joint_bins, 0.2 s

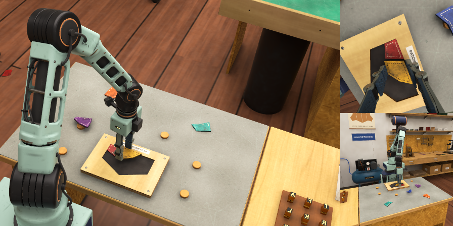R joints -18 32 -31 124 32 32 -119, 420 -58 47, 0 1 -100, 99 -14 0, 46. Torso joints 414. Base. Camera -469 -412 1209, 68 17 -71, 34 -94 10

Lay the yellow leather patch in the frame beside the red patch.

129 129 130 128 129 126 127 75 128 128 128 128
